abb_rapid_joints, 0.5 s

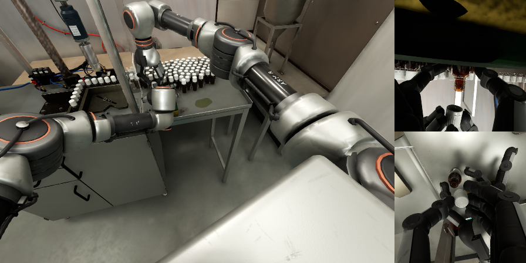R joints 93 15 -86 34 -92 95 -38, 737 -184 979, 0 0 -100, -53 -85 0, 17, tips 0 -16 144, 23 14 145, 0 19 147, -23 14 145. L joints 87 -14 -119 65 33 -62 17, 743 -181 908, 84 -9 -53, 9 100 -2, 42, tips 0 31 145, 23 -103 129, 0 -29 146, -23 -101 131. Torso joints 641. Camera 117 -39 1368, 56 -33 -76, -50 -86 0
T_ROB_R: MoveAbsJ [93.2,14.6,-85.7,34.0,-92.2,95.4,-38.5], vmax, fine, tool0;
T_ROB_R: g_MoveTo 17.3;
T_ROB_R: Set_thumb [0.0,-16.3,143.9];
T_ROB_R: Set_index [23.0,13.8,145.3];
T_ROB_R: Set_middle [0.0,18.7,146.8];
T_ROB_R: Set_ring [-23.0,13.8,145.1];
T_ROB_L: MoveAbsJ [86.6,-14.1,-118.9,65.2,33.1,-61.7,16.9], vmax, fine, tool0;
T_ROB_L: g_MoveTo 41.8;
T_ROB_L: Set_thumb [0.0,30.8,144.9];
T_ROB_L: Set_index [23.0,-102.5,129.0];
T_ROB_L: Set_middle [0.0,-28.7,146.4];
T_ROB_L: Set_ring [-23.0,-100.5,131.1];
Set_torso [641.4];

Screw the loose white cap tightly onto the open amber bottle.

T_ROB_R: MoveAbsJ [93.2,14.7,-85.7,34.0,-92.2,95.4,-38.4], vmax, fine, tool0;
T_ROB_R: g_MoveTo 2.6;
T_ROB_R: Set_thumb [0.0,-11.9,142.2];
T_ROB_R: Set_index [23.0,12.8,145.3];
T_ROB_R: Set_middle [0.0,10.7,144.8];
T_ROB_R: Set_ring [-23.0,13.5,145.0];
T_ROB_L: MoveAbsJ [86.5,-14.2,-119.0,64.7,33.1,-61.4,16.8], vmax, fine, tool0;
T_ROB_L: g_MoveTo 31.5;
T_ROB_L: Set_thumb [0.0,25.8,144.9];
T_ROB_L: Set_index [23.0,-102.6,128.9];
T_ROB_L: Set_middle [0.0,-23.7,146.4];
T_ROB_L: Set_ring [-23.0,-102.5,129.1];
